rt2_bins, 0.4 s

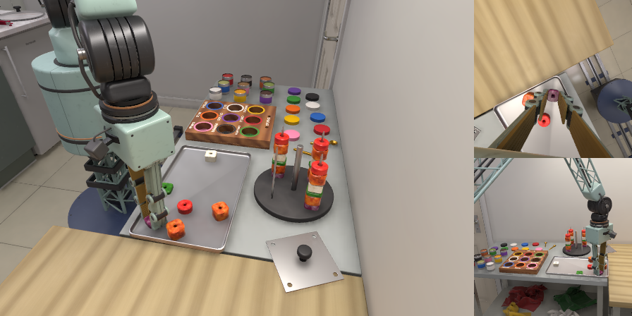R 518 -572 893, 0 0 -100, -81 59 0, 29. Camera 768 -981 1365, -14 79 -59, 98 18 1

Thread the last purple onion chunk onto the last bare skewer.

0 139 133 169 127 127 111 218
